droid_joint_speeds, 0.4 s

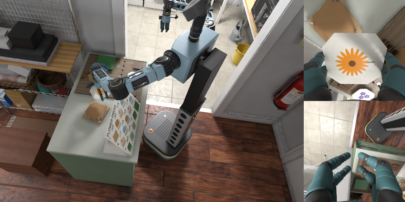R joints 71 63 -63 118 -93 102 97, 419 -248 1146, 0 0 -100, -71 70 0, 16, tips 19 -16 131, 19 16 131, -19 16 131, -19 -16 131. L joints 60 73 -84 91 -99 68 2, 439 428 948, 0 0 -100, 96 -28 0, 112, tips 19 74 126, 19 -73 127, -19 -73 126, -19 73 127. Torso joints 850. Base. Camera -321 918 2142, 30 -47 -83, -76 -64 9

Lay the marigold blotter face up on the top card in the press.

[0.00, 0.00, 0.00, 0.00, 0.00, 0.00, 0.00, 0.85, 0.000, 0.000, 0.000, 0.000, 0.000, 0.000, 0.000, 0.000, 0.000, 0.000, 0.000, 0.000, -0.26, 0.14, -0.02, -0.36, 0.26, -0.34, 0.50, 0.00, 0.000, -0.003, -0.002, 0.000, -0.003, -0.002, 0.000, 0.000, 0.000, 0.000, 0.000, 0.000, 0.000, 0.000, 0.000, 0.000]
